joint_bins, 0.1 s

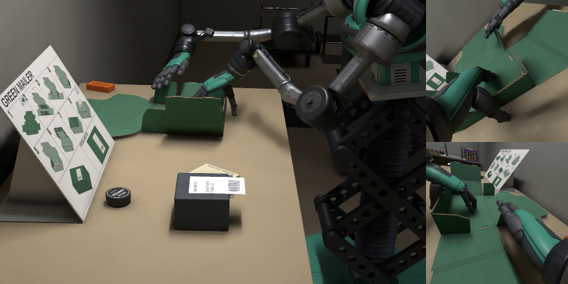R joints 52 24 -25 52 90 -80 -49, 583 -159 812, -26 44 -86, 58 78 22, 30, tips 55 104 74, 27 143 97, 5 154 101, -21 148 93, -40 123 85. L joints 42 16 -58 104 8 -87 56, 483 -23 798, -1 0 -100, -100 7 1, 96, tips 15 9 123, 21 -104 125, 4 -106 125, -12 -107 121, -28 -103 103. Torso joints 232. Base. Camera 452 1759 1446, 2 -92 -39, -100 -3 2

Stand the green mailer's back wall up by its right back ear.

124 133 125 136 137 131 124 78 128 128 128 128 128 128 128 128 128 129 128 128 128 128 128 128 128 128 128 128 128 128 255 128 128 128 128 128 128 128 128 128 128 128 128 128 128 128 128 128 128 128
